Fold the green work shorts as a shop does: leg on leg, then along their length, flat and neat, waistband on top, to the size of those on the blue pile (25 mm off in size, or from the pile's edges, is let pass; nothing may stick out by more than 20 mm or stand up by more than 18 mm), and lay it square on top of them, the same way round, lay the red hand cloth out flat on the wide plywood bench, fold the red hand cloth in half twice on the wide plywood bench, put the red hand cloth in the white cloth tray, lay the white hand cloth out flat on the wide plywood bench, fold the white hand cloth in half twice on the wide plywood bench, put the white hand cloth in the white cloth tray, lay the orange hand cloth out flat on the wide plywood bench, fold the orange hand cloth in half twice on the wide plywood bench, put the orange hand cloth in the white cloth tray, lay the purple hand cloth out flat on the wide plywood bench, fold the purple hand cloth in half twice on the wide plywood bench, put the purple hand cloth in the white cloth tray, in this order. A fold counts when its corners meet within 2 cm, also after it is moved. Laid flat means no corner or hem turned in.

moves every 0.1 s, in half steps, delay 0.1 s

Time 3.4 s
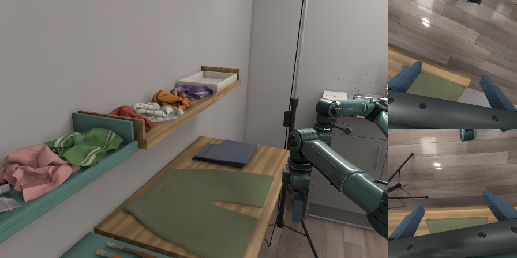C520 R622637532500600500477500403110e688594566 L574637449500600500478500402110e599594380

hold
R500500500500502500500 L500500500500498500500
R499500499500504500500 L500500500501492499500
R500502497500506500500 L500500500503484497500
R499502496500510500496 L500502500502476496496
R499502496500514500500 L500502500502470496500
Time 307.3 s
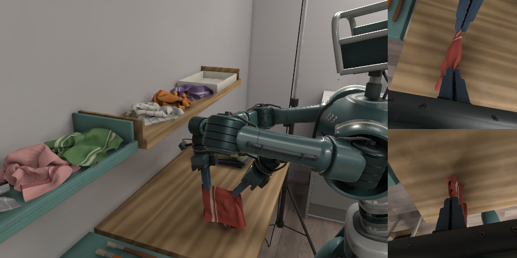C520 R512642491513599495540500592002e565594538 L534642480446581524540500592003e516566417

hold
hold
hold
hold
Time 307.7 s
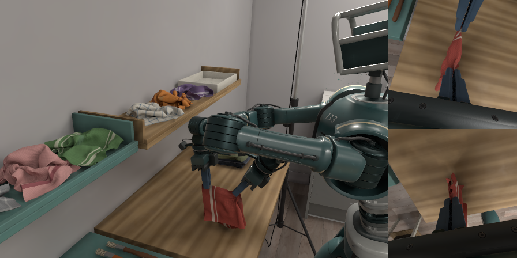C520 R512642491513599495540500592002e565594538 L534642480446581524540500592003e516566417

hold
hold
hold
hold
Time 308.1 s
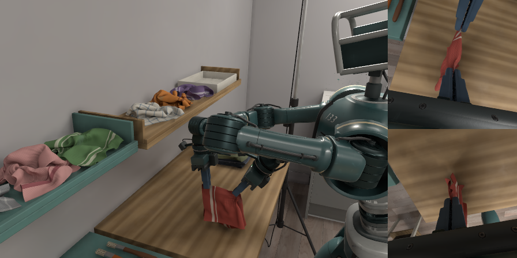C520 R512642491513599495540500592002e565594538 L534642480446581524540500592003e516566417

hold
L500498500
L501496499500500500510
R497500500 L503492497499500499506
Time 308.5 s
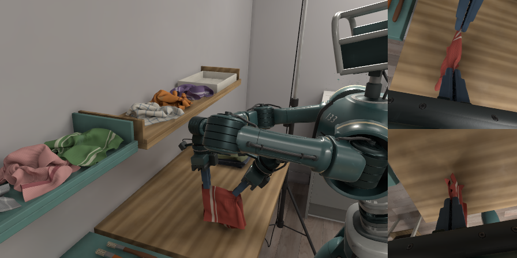C520 R512642491513599495540500592002e565594538 L534642480446581524540500592003e516566417

L503490497499498499506
L503490497
L503490497500500500510
L501492499
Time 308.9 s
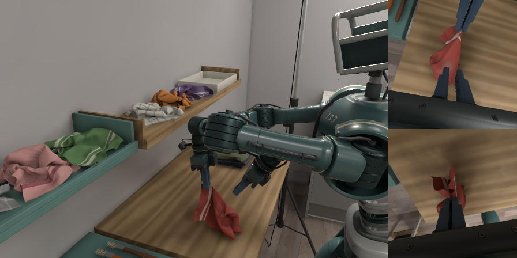C520 R512642491513599495540500592002e565594537 L534640479447582523540500592013e517565416

L499496499499502499503
R500500500499504499500 L497498494497504497500
R501500501499508499500 L495498489499510496500
R504498502500510500500 L485500475497514494500
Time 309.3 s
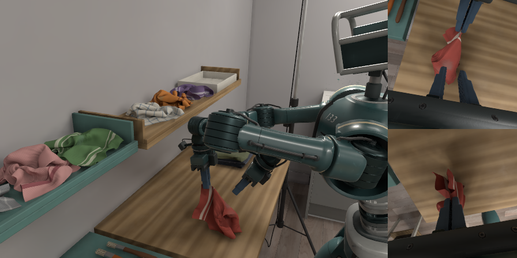C520 R512642491513599494541500591002e565594537 L534638478448582523541501591023e517564414

R506494503500512500500 L477502461496516493504e504486419
R506492503500512500500 L473502454496518493500e510486408
R507492502500514500500 L472500452497520494500e517492402
R507490499499520499500 L473502457496522496500
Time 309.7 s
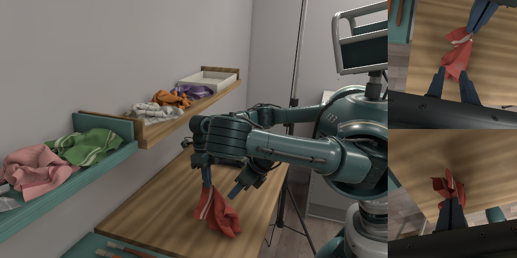C520 R513641491512599493549500587002e566594539 L530639471455585527552500585027e518562398

R506488497497524497500 L473502462496524496500
R506486497497528497500 L476502468497526497500
R507484496497532497500 L476504468496526498503e526512426
R510480493496534498500 L473504468496526498500e529522432
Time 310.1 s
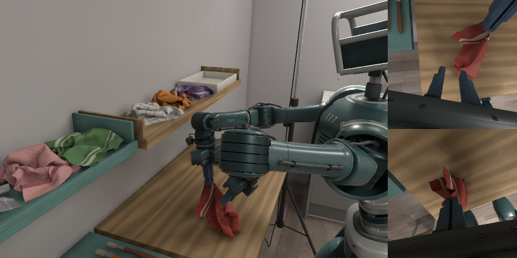C520 R514638491512599489564501577002e567594541 L524639462464587532567500574027e523562379

R510476493496534498500 L471506469496526498504e530528436
R509474495496532496500 L474506472496526498500e529528443
R509472495496532496500 L474506472497528497500e530528450
R509472495497532497500 L474506472497528497500
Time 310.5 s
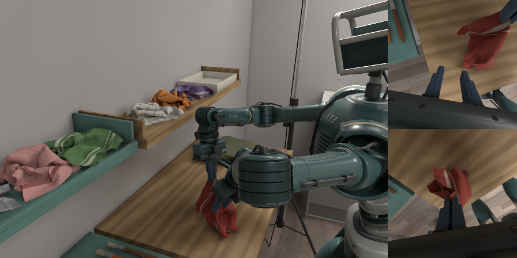C520 R516633489510598484581501558002e568594544 L518640455472589536580501560031e529567365

R510470493497532497500 L475506474496526498500
R509468495496532496500e504502507 L475506477496526498500
R507470496496532496500 L478508477496528498503
R506470495494532497500 L479508478496528498500
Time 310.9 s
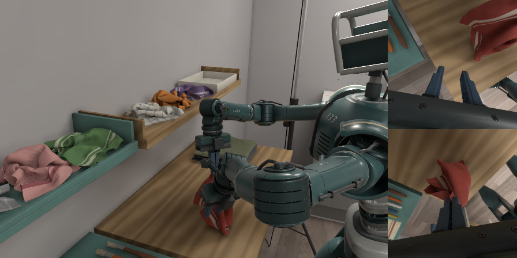C520 R518627488507597479593501536002e569593547 L513642449482590539591500542031e534570358

R506468495493532498500 L479506481496526498500
R504468493489530500500 L481508482497526500500
R500466492484528501500 L484508482496526501500
R499464490482530501500 L484508482496524501500
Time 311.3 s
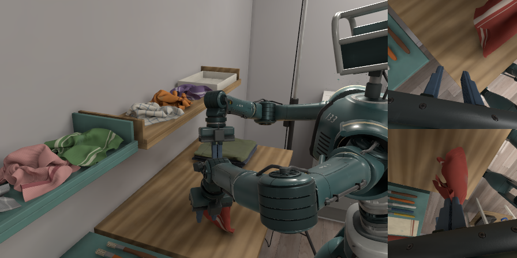C520 R520620487502596472599501513002e570593549 L508643445491592539597500523034e536571356

R500462489482530501500 L484508485497524500500
R499460487482528501500 L484508485497524500500
R498460489483526502500 L485508487496524501500
R496458487483528502500 L486508488496526501500
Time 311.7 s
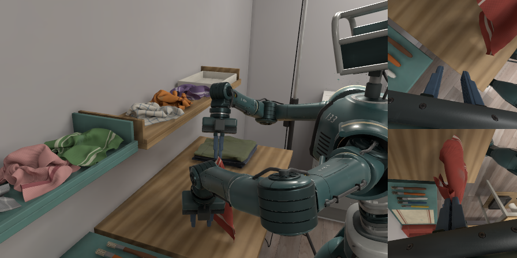C520 R519611484494591459600503490002e572594553 L505645441498593538600500504034e536572356

R496458487482528501500 L486508488496526498500
R495458486483528499500 L488508490497524500500
R493458487484526501500 L489508491497522500500
R496468490489518502500 L493506493497516500500
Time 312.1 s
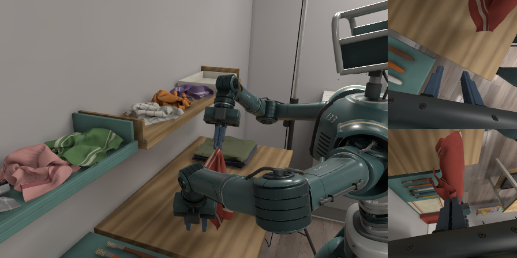C520 R518602481483585450595501469002e573593555 L502647439505594535599500485034e534572358

R499480496493512501500 L496504496499510501500
hold
R499498499
hold
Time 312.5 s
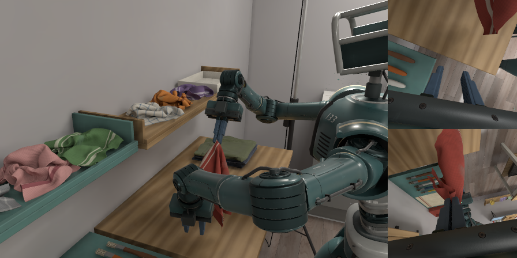C520 R518597480477582447591500459002e574593555 L501648438508594533597500476034e533573359

hold
hold
hold
hold
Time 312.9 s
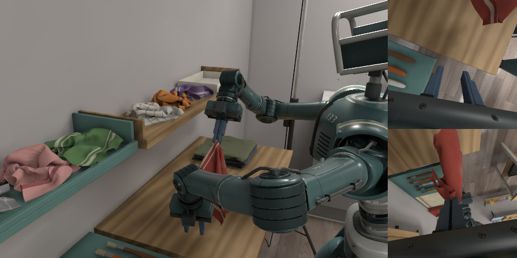C520 R518597480477582447591500460002e574592555 L501648438508594533597500477034e533573359

hold
hold
hold
hold
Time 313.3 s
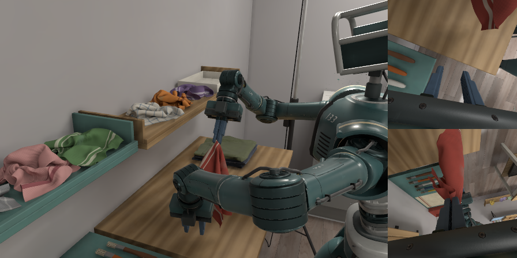C520 R518597480477582447592500460002e574592555 L501648438508594533597500477034e533573359

hold
hold
hold
hold
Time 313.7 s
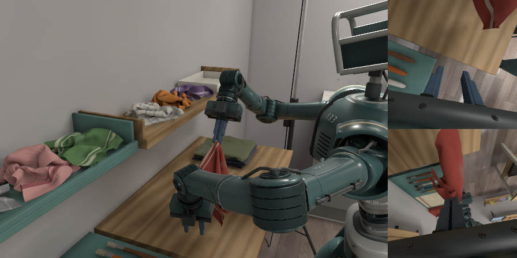C520 R518597480477582447592500460002e574592555 L501648438508594533597500477034e533573359

hold
hold
hold
hold
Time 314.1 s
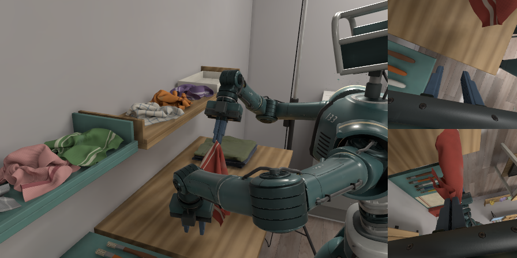C520 R518597480477582447592500460002e574592555 L501648438508594533597500477034e533573359

hold
hold
hold
hold
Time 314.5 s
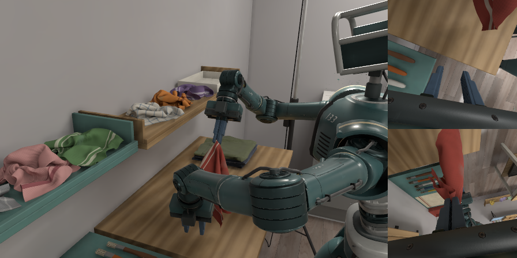C520 R518597480477582447592500460002e574592555 L501648438508594533597500477034e533573359

hold
hold
hold
hold
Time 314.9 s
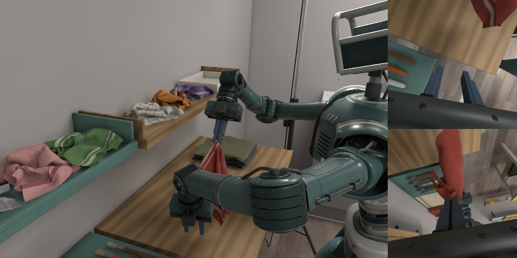C520 R518597480477582447592500460002e574592555 L501648438508594533597500477034e533573359

hold
hold
hold
hold
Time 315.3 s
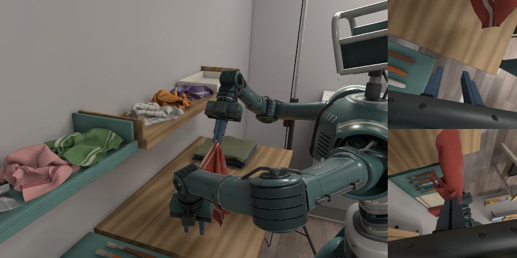C520 R518597480477582447592500460002e574592555 L501648438508594533597500477034e533573359

hold
hold
hold
hold
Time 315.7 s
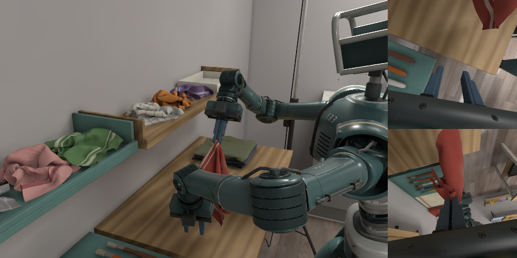C520 R518597480477582447592500460002e574592555 L501648438508594533597500477034e533573359

hold
hold
hold
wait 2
R500500500503492506500
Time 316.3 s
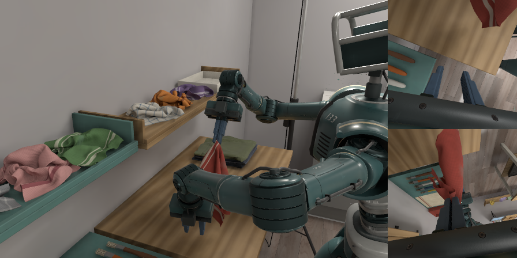C520 R518597480477582447592500460002e574592555 L501648438508594533597500477034e533573359

R500500500505480514500
R500500500508470520500
R500500500510462526500
R500500500513452532500
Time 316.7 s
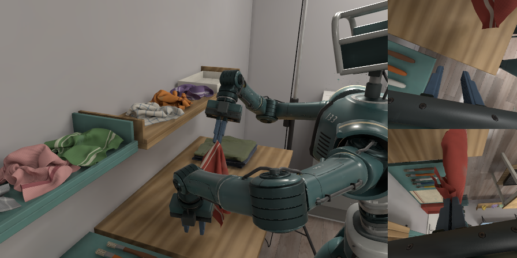C520 R518597480477582447596512477002e574592555 L501648438508594533597500477034e533573359

R500500500514446536500
R500500500517440539500
R500500500518436543500
R500498500520432545500
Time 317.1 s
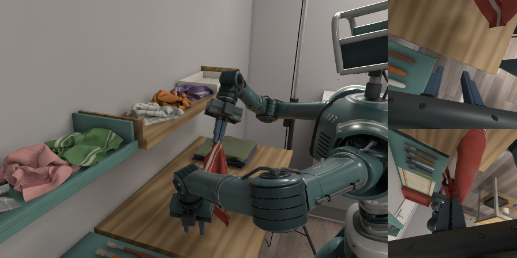C520 R518597480477582447590539521002e574592556 L501648438508594533597500477034e533573359

R501498501520430547500
R500500500521426549500
R500502500522424550500e500508497
R500500500521426549500
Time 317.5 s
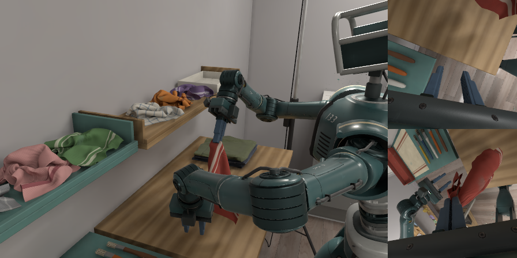C520 R518597480477582448546557568002e574591556 L501648438508594533597500477034e533573359

R500500500520426550500
R500500500520426550500
R500500500520428547500
R500498500520430545500
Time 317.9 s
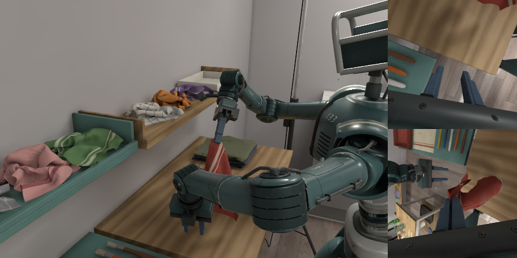C520 R518597480476582447481550585002e574592556 L501648438508594533597500477034e533573359

R500500500520434545500
R500500500517438542500
R500500500516442537500
R500500500514448533500
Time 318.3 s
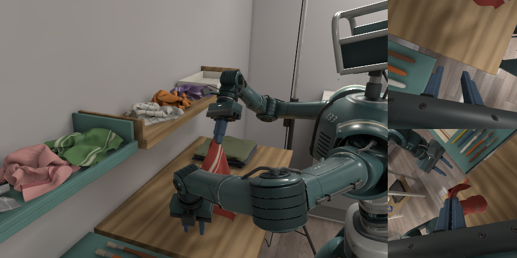C520 R518597480477582447430524567002e574591556 L501648438508594533597500477034e533573359

R500500500513456529500
R500500500511466523500
R500500500507476516500
R500500500503486509500
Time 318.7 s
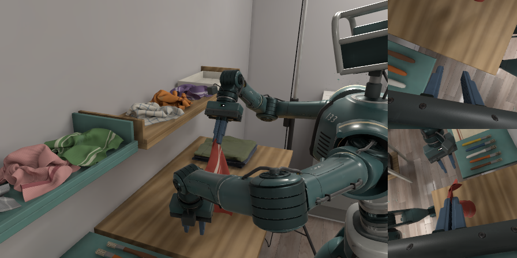C520 R518597480477582448410503544002e574591556 L501648438508594533597500477034e533573359

hold
hold
hold
hold
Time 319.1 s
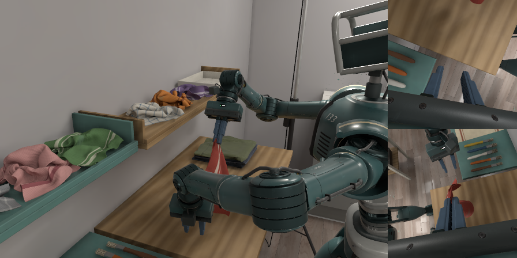C520 R518597480477582447408500540002e574591556 L501648438508594533597500477034e533573359

hold
hold
hold
hold
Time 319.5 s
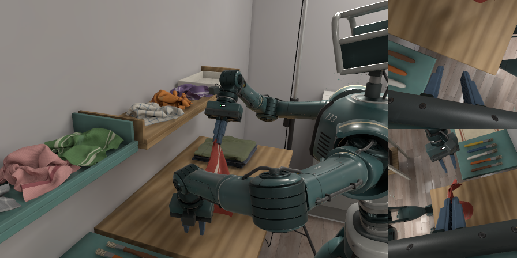C520 R518597480477582447408501540002e574591556 L501648438508594533597500477034e533573359

hold
hold
hold
hold
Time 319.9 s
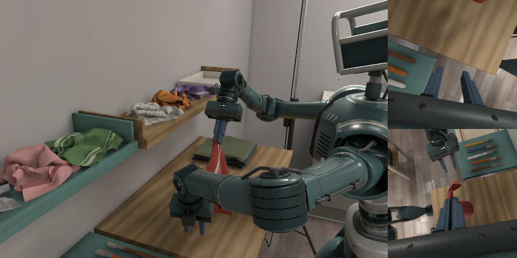C520 R518597480477582447408501540002e574591556 L501648438508594533597500477034e533573359

hold
hold
hold
hold
